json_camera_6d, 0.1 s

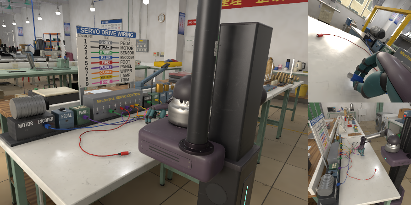R -11 113 1057, -39 92 -10, -83 -39 -39, 9, tips 15 36 124, 23 60 125, 6 59 125, -10 43 56, -22 42 51. Base. Camera 403, 4 -97 -25
{"arm": {"position": [-0.011, 0.113, 1.057], "rotation": [0.397, 0.072, -0.915, -0.832, -0.393, -0.392], "gripper": 0.009, "thumb": [0.015, 0.036, 0.124], "index": [0.023, 0.060, 0.125], "middle": [0.006, 0.059, 0.125], "ring": [-0.010, 0.043, 0.056], "little": [-0.022, 0.042, 0.051]}, "base": [0.000, 0.000, 0.000]}

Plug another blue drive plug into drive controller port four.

{"arm": {"position": [0.008, 0.114, 1.058], "rotation": [0.434, 0.073, -0.898, -0.782, -0.464, -0.416], "gripper": 0.000, "thumb": [0.016, 0.057, 0.116], "index": [0.022, 0.050, 0.121], "middle": [0.005, 0.049, 0.120], "ring": [-0.010, 0.043, 0.056], "little": [-0.021, 0.041, 0.051]}, "base": [0.000, 0.000, 0.000]}
